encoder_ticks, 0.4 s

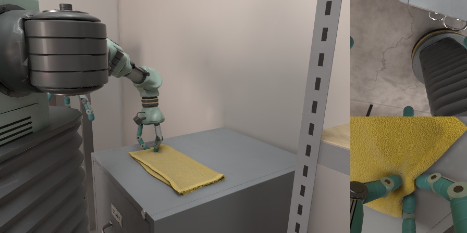R joints 89 -24 124 45 35 82 95, 627 -157 16, -8 -8 -99, 67 73 -11, 23, tips 0 -20 147, 17 10 147, -17 11 146. L joints 99 24 -98 103 -115 102 -44, 475 77 160, 0 0 -100, 0 -100 0, 142, tips 0 82 147, 71 -41 147, -71 -41 147. Torso joints 259. Camera -316 -441 394, 94 20 -26, 21 -98 1
3065,1779,3456,2558,2449,2983,3130,23,0,-20,147,17,10,147,-17,11,146,3170,2326,938,3220,740,3206,1550,142,0,82,147,71,-41,147,-71,-41,147,259

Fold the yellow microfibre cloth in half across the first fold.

3071,1772,3460,2589,2459,2968,3116,0,0,-12,147,10,5,147,-11,6,147,3170,2326,938,3220,740,3206,1550,142,0,82,147,71,-41,147,-71,-41,147,259
